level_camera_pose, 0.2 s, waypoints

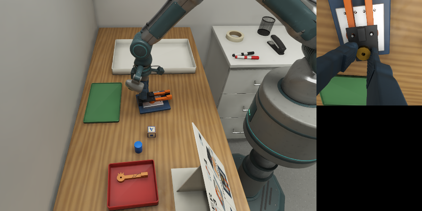R -48 671 692, -1 100 0, -15 -1 -99, 23. Base. Camera 736, 2 73 69, 100 -3 0
R488668423499600500485499401023 B500500500

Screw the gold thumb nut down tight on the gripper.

R487668424499600500431499427014
